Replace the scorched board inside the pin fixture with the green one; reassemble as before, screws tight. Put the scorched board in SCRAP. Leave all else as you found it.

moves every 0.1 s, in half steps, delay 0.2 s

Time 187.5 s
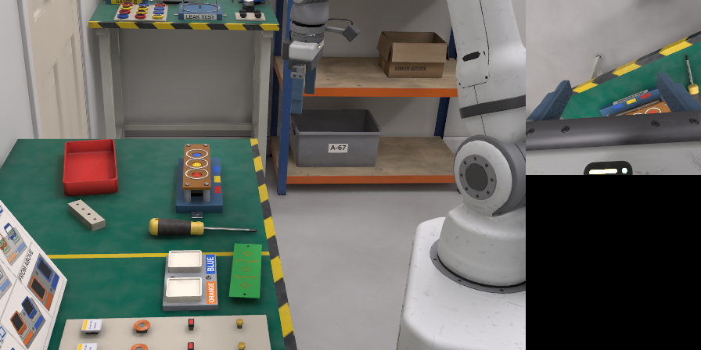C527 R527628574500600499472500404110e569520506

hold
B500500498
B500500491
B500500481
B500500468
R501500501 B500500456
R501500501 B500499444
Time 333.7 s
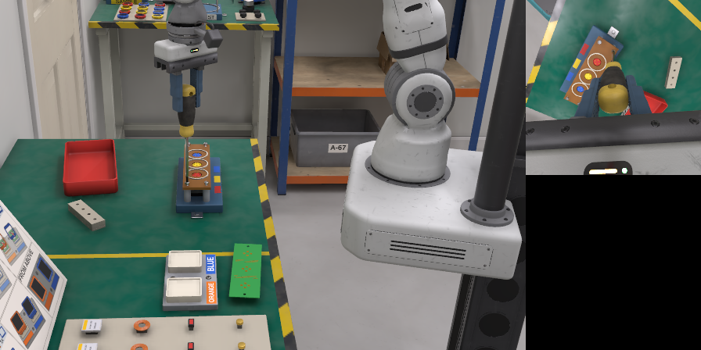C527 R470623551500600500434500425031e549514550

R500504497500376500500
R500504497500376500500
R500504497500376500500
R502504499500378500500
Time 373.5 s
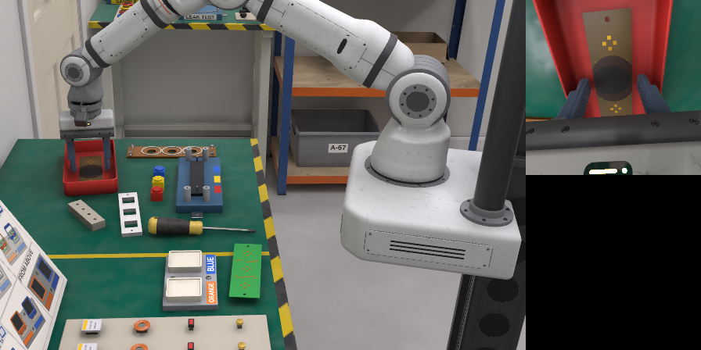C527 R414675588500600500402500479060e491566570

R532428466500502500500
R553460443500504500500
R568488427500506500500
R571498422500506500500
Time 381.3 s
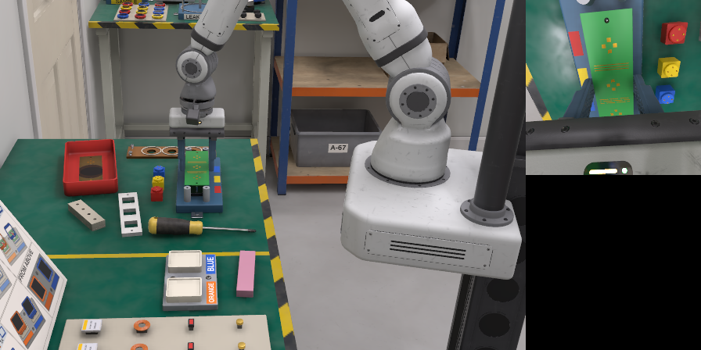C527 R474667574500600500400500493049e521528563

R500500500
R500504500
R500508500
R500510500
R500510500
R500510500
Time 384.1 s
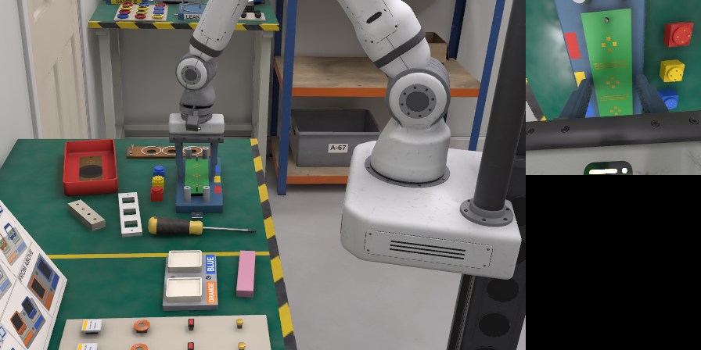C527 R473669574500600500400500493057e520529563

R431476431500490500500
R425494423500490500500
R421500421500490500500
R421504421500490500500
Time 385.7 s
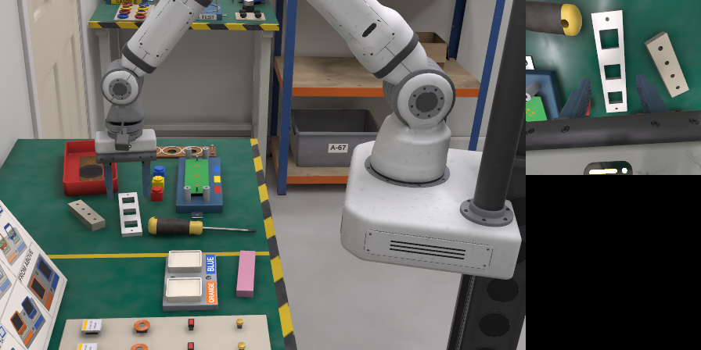C527 R443668543500600500402500480057e507540546

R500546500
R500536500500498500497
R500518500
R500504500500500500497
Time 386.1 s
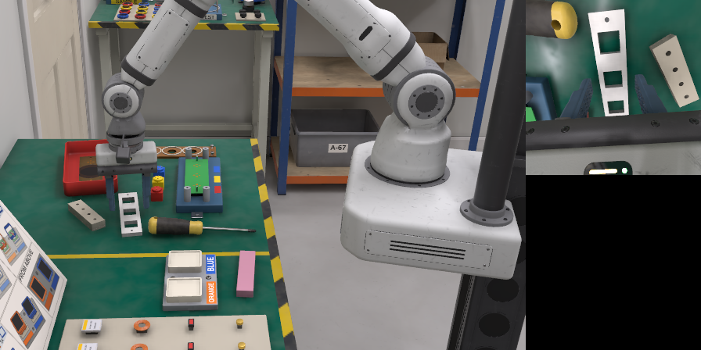C527 R443675543500600500402500480054e503544546

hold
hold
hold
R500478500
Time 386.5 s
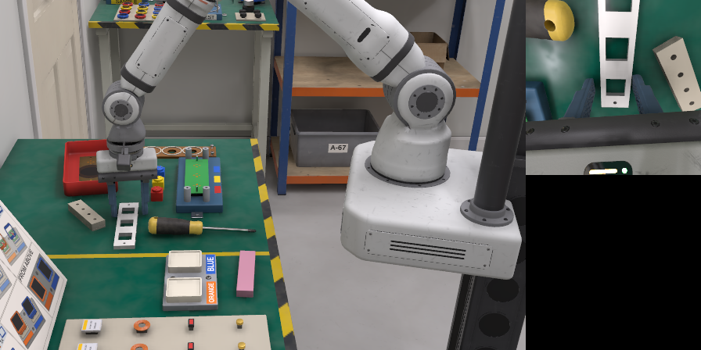C527 R443678543500600500402500479048e501546546

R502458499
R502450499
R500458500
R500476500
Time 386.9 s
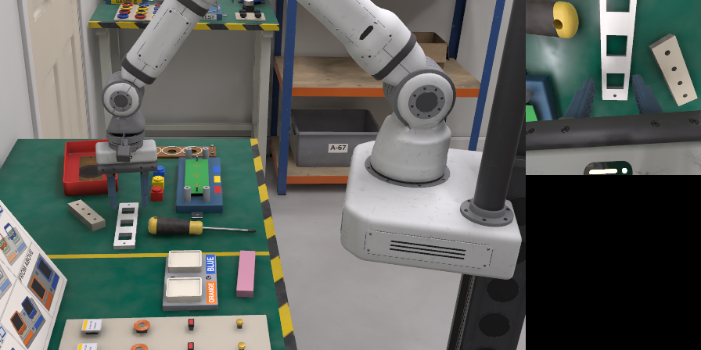C527 R443672543500600500402500479048e504543546

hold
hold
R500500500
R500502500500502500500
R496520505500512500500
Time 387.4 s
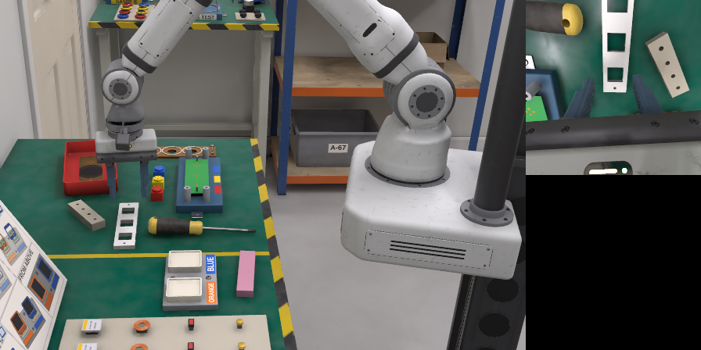C527 R443668543500600500402500479048e507540546

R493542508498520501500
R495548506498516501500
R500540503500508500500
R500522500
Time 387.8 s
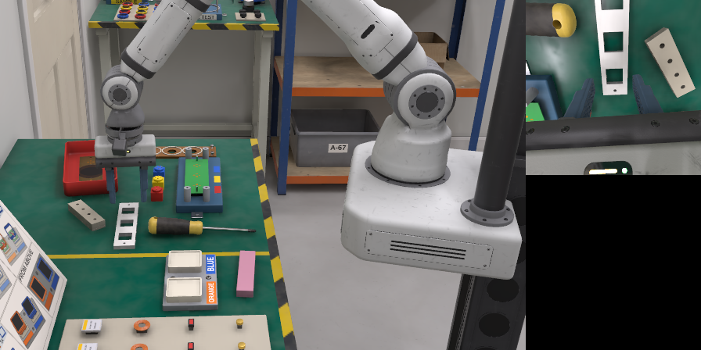C527 R442672544500600500401500487048e504543546

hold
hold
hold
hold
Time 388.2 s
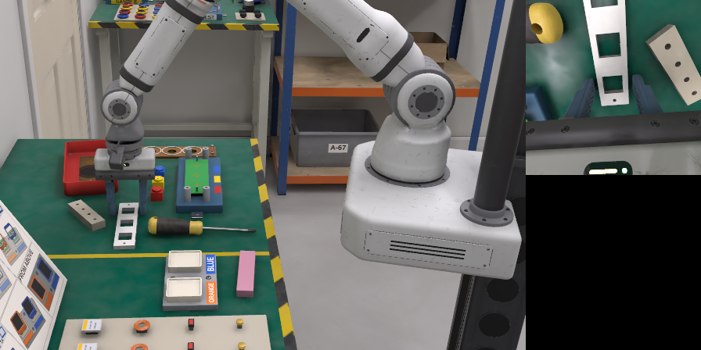C527 R442678544500600500400500490048e501546546

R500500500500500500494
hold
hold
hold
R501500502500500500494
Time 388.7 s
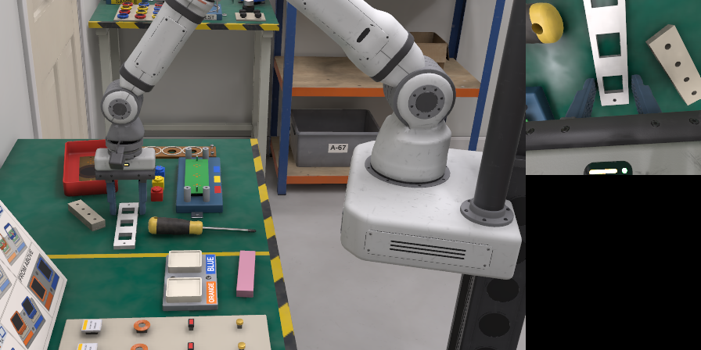C527 R442678544500600500400500490042e501546546

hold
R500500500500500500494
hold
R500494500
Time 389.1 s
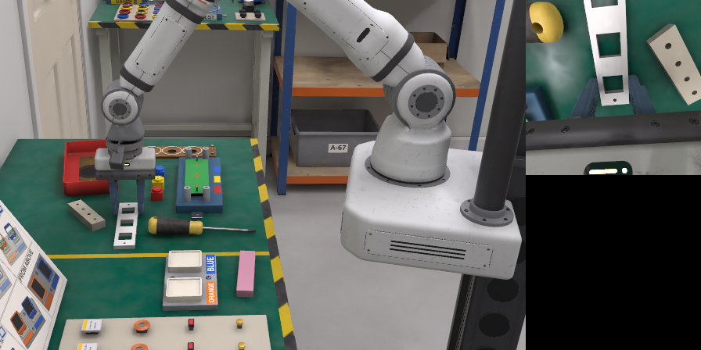C527 R442678544500600500400500490038e501546547

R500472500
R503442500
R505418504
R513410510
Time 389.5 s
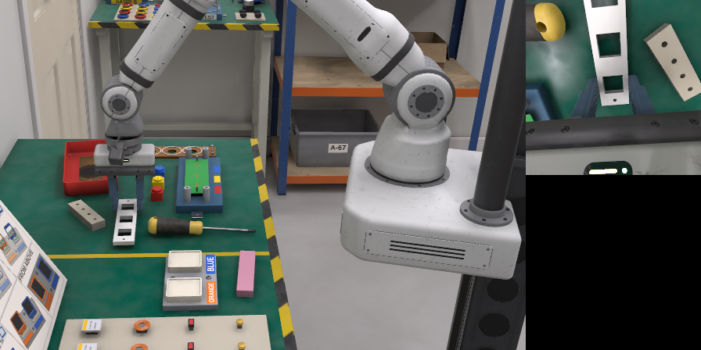C527 R442674544500600500400500490037e502545547

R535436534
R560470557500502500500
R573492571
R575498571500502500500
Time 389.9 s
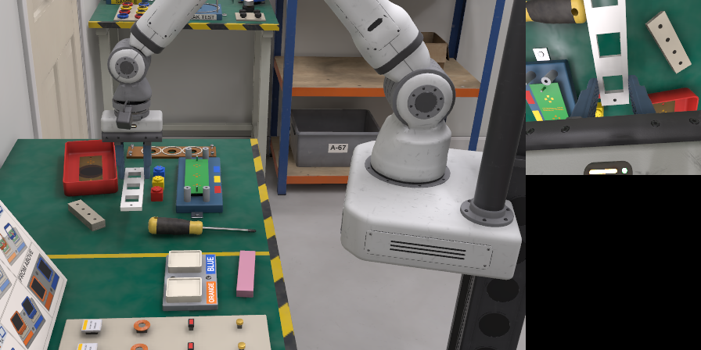C527 R447659549500600500400500490037e512534548

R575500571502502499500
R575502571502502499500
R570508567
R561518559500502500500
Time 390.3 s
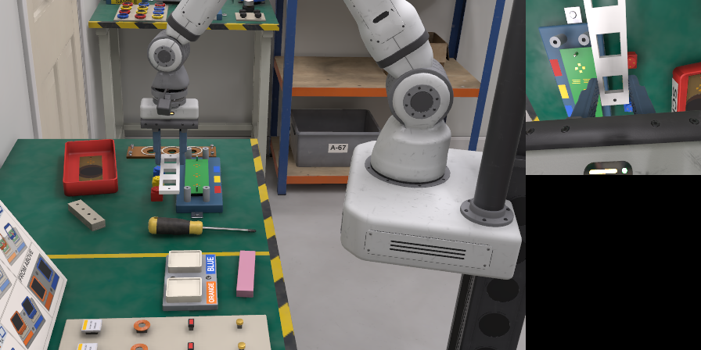C527 R463658565499600500400499492037e521528556

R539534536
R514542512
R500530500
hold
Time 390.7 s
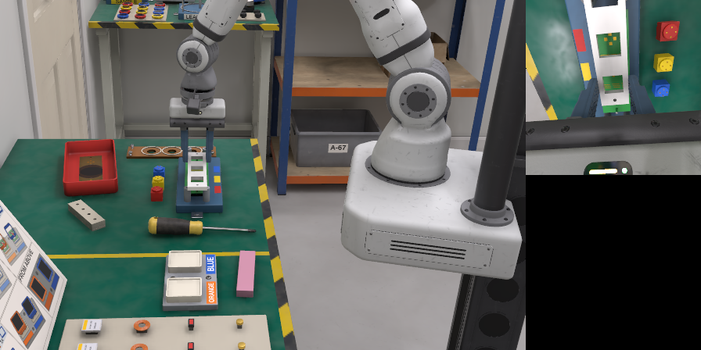C527 R474663575499600500400499493037e525526562

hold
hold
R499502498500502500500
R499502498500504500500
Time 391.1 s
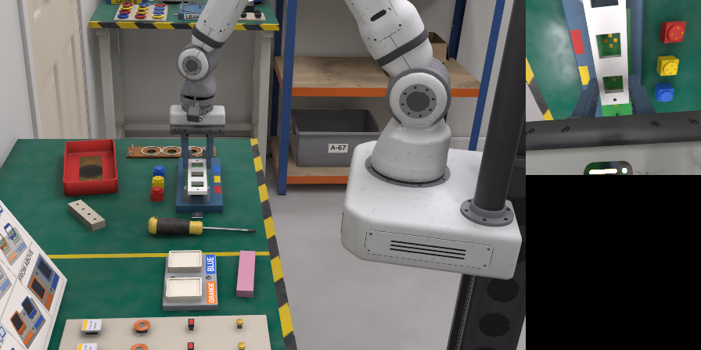C527 R474666575500600500400500493037e522528563

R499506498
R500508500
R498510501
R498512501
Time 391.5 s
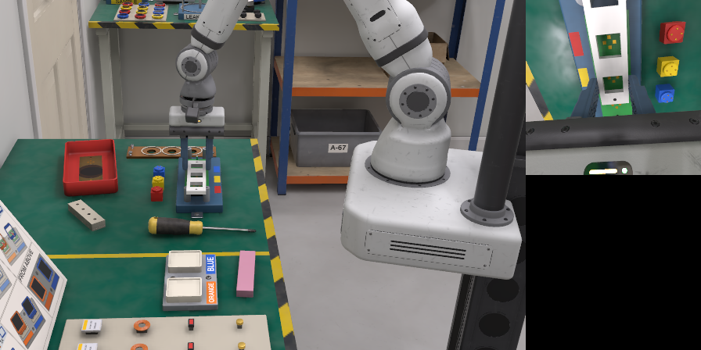C527 R473667574500600499400500494037e522528563

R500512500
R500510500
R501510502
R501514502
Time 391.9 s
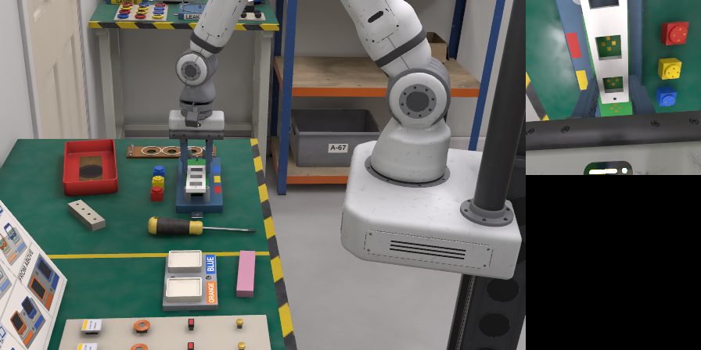C527 R473669574500600499400500494037e520529563

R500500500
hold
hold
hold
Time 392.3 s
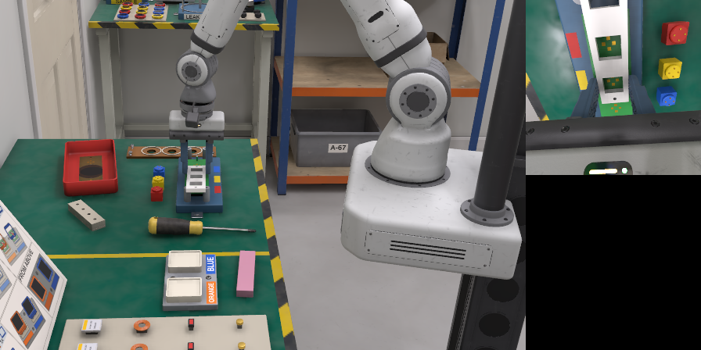C527 R473669574499600500400499494037e520529563

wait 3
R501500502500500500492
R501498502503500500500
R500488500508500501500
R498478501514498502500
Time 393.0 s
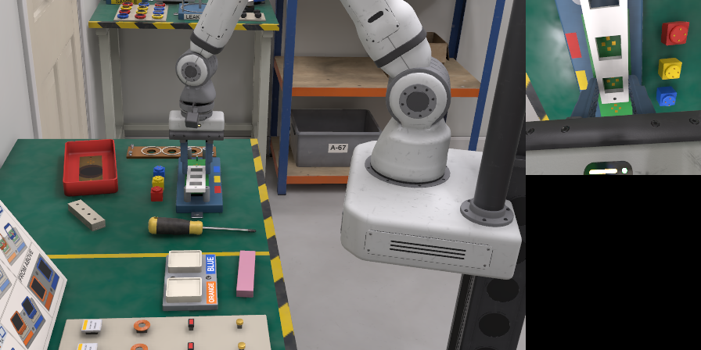C527 R473669574500600500400500494037e520529563

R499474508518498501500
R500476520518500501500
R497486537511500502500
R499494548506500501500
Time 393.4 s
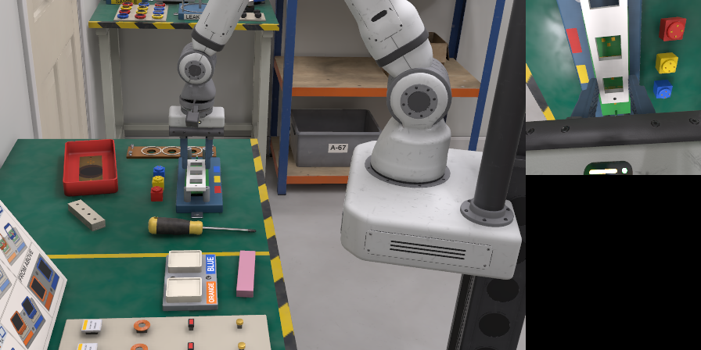C527 R473665575499600509400499493037e523527560

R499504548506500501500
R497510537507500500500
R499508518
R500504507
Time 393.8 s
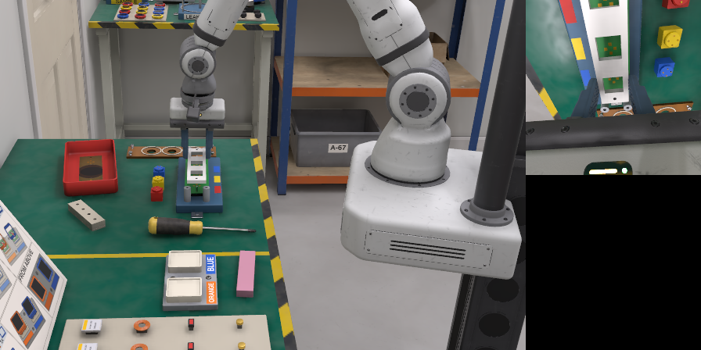C527 R473664584498599516400499493037e524527563

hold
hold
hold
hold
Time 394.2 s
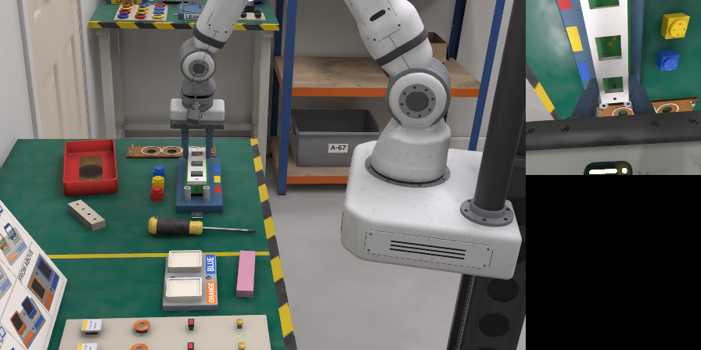C527 R473665587498598518400499493037e522528564

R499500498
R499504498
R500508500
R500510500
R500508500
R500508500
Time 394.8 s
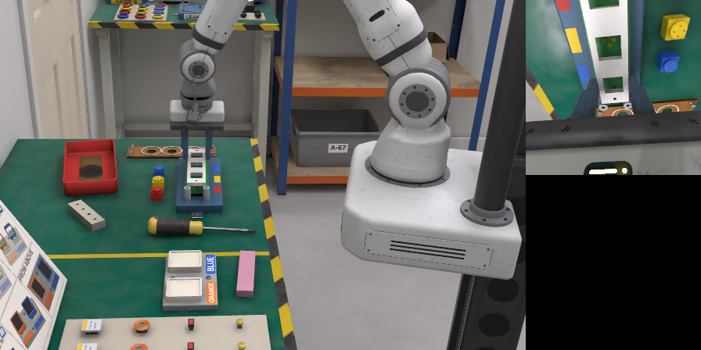C527 R473666586498598518400499493037e522529564

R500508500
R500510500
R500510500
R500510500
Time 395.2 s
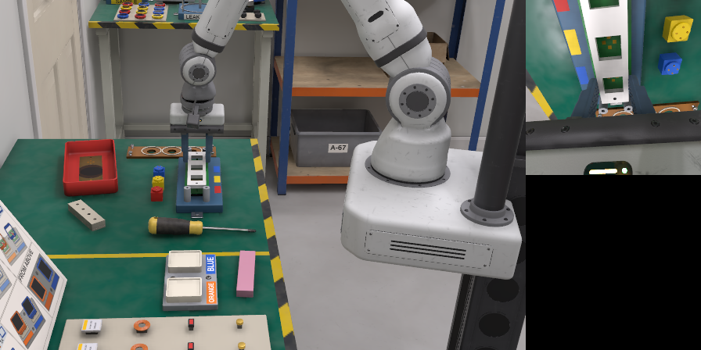C527 R473668587498598518400499493037e520529564

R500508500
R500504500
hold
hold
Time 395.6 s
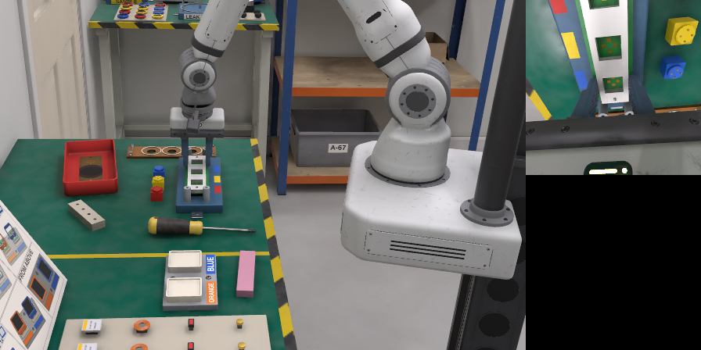C527 R473670587498598518400499493037e519531565

R500500500500500500510
R500500500500500500508
hold
hold
R500484500
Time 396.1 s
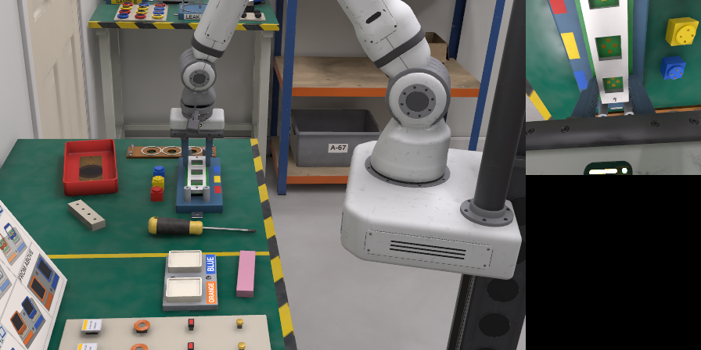C527 R473670587498598518400499493040e519531565

R500456500
R482442499496500501500
R451450494487500500500
R421470494480500497500
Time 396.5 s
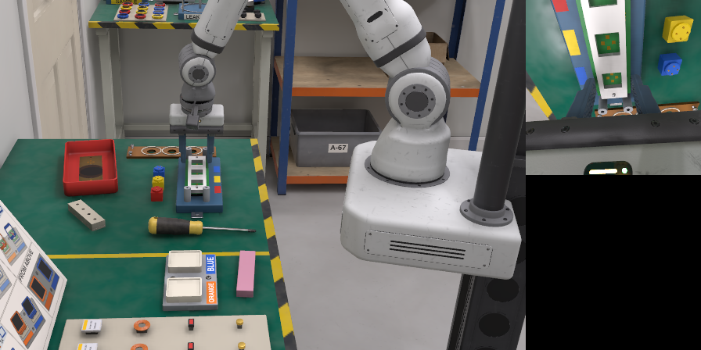C527 R472666587498598518400499493045e522528564

R405492493478500497500
R422516493480500497500
R458538494
R486538498496500501500
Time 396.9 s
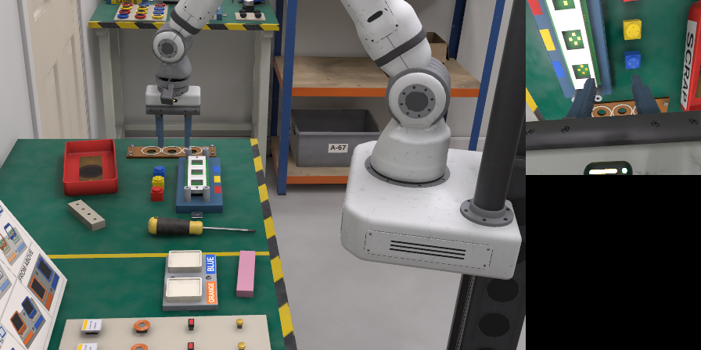C527 R458659585499600506400500494045e519531566

R499520498
hold
hold
hold
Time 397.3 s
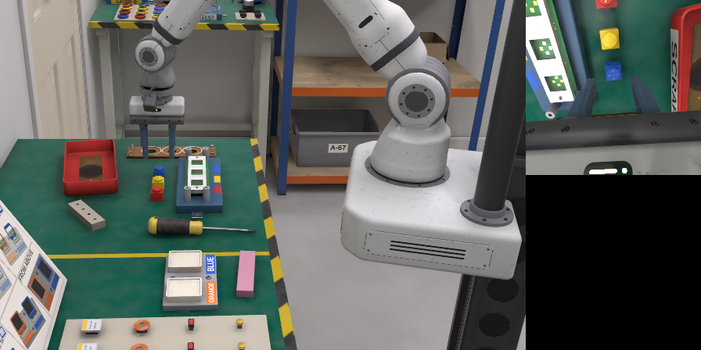C527 R452666585500600500400500494045e512537568

R500522500500498500492
R500542500
R497550500
R500540500500500500497
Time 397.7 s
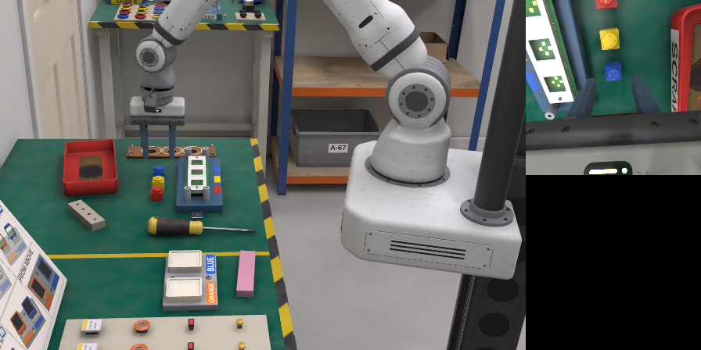C527 R452667585500600500400500493045e512537568

R500524500
hold
R500500500
hold
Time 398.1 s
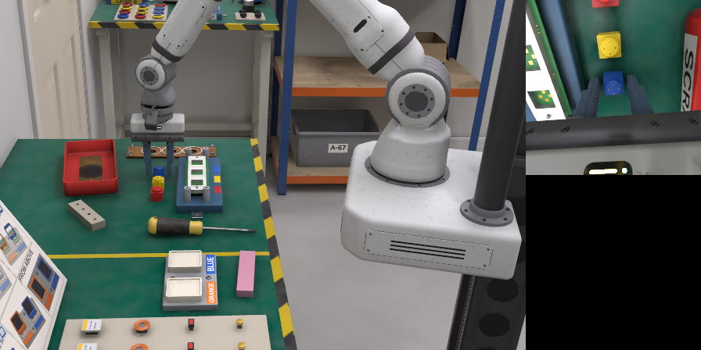C527 R452676585500600500400500493034e507542569

R500498500500500500494
hold
R500500500500500500494
hold
